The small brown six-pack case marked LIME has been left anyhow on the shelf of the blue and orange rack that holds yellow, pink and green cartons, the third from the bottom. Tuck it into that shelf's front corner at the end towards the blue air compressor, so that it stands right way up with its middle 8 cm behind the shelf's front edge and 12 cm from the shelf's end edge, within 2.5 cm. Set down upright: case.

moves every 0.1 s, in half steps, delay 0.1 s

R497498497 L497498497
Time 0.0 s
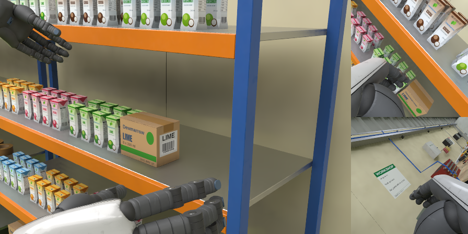C515 R495560371557505582579472446136t521485675i530648677m506649678r482650673l460647646e385632262 L418520532589546493511465407136t521515675i530352677m506351678r482350673l460353646e264509538

L502504501500504500500t500497501i500503501m500504500r500504500l500503501
L510514508499508502500t500493501i500507501m500507500r500507500l500505503
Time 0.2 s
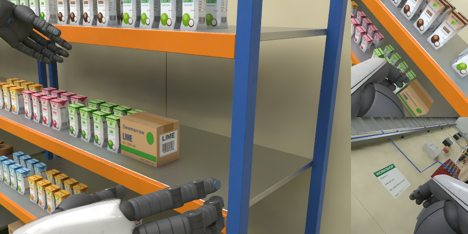C515 R494560371557505582579472446136t521485675i530648677m506649678r482650673l460647646e385632262 L418520532588546493510465407136t521515675i530352677m506351678r482350673l460353646e264509538

L521526518497516503500t500490501i500510501m500510500r500510500l500506503
L533540526497522503500t500494500i500505500m500505500r500505500l500506503
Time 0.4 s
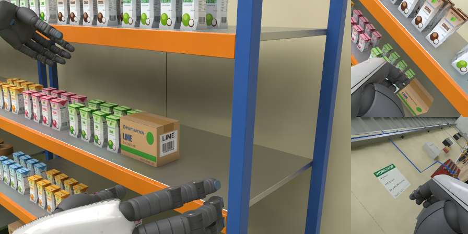C515 R494560371557505582579472446136t521485675i530648677m506649678r482650673l460647646e385632262 L420523533588547489507465407131t521510677i530358678m506357678r482356673l460356648e264511539

L542556536499528502500t500496500i500504500m500505500r500505500l500502501
L551568541502532501500t500496501i500502500m500502500l500499500
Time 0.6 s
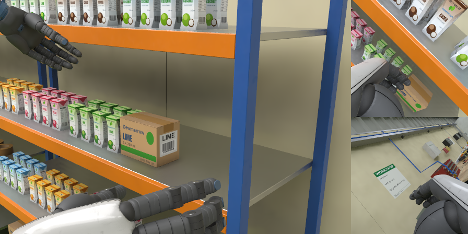C515 R494560371557505582579472446136t521485675i530648677m506649678r482650673l460647646e385632262 L424528536586547480498463407123t522505677i530362678m506361678r482360673l461364651e265514540

L557576543505534498500t500488502i500506501m500504500
L557578543511532493500t499500500i500499500m500501500
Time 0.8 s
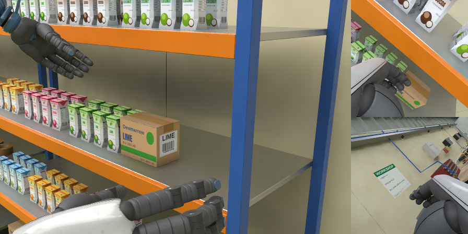C515 R494560371557505582579472446136t521485675i530648677m506649678r482650673l460647646e385632262 L430535541582547469486464408118t522503677i530364678m506363678r482362673l461362651e266518542

L556576541520530492500t500497500i500501500m500501500
L553570536525526494500t500505499i500498499l500499499
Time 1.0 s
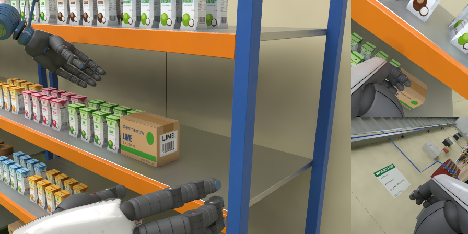C515 R495560371557505582579472446136t521485675i530648677m506649678r482650673l460647646e385632262 L436544545579547461473469409114t521500678i530365679m506364678r482363673l461362651e268521545

L549562530530520494500t500499500i500501500m500501500l499500500e543520528
L546556525532518494500t500504499i500499500m500499500l499500500e543522528
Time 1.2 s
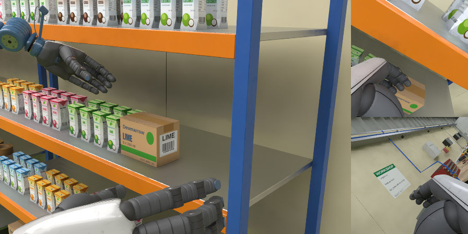C515 R495560371557505582579472446136t521485675i530648677m506649678r482650673l460647646e385632262 L442551549576549458463478409115t521500677i530365678m506364678r482363673l461362650e272522547

L544550524532516492500l500502501
L543544523534514493500l501501500
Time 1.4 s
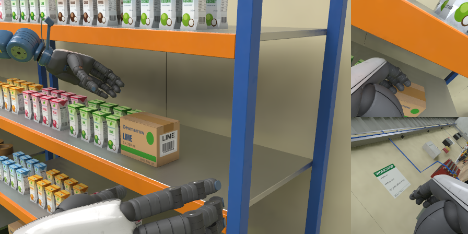C515 R495560371557505582579472446136t521485675i530648677m506649678r482650673l460647646e385632262 L447558552574552458456490411116t521502677i530364678m506364678r482363673l460362651e276524550

L541542521534514493500l501500500
L542538519534514493500l500499500
